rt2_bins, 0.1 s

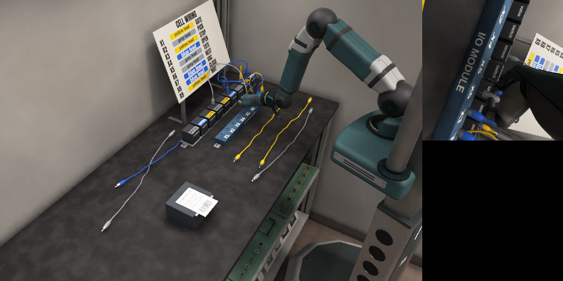R 673 33 63, 74 -51 -45, 57 82 0, 1, tips 18 35 106, 19 57 107, 6 45 63. Base. Camera -352 1096 1027, 59 -50 -63, -64 -77 0

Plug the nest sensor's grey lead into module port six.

0 128 128 126 128 128 128 255 128 128 128 128 128 128 128 128 128 128 128 128
